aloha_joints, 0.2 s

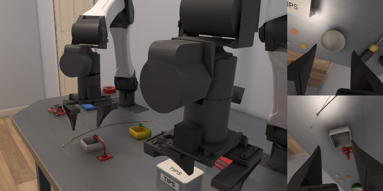R joints 34 19 94 58 87 -40, 368 -115 64, 9 12 -99, -96 28 -5, 66. L joints 0 24 74 81 90 3, 400 296 124, 1 0 -100, -5 100 0, 75. Camera 721 465 367, -67 -68 -31, -72 70 3
[0.007, 0.426, 1.291, 1.410, 1.574, 0.055, 1.00, 0.594, 0.338, 1.640, 1.017, 1.519, -0.690, 0.88]

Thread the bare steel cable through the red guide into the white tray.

[0.007, 0.426, 1.291, 1.410, 1.574, 0.055, 1.00, 0.570, 0.333, 1.616, 1.050, 1.529, -0.596, 0.88]
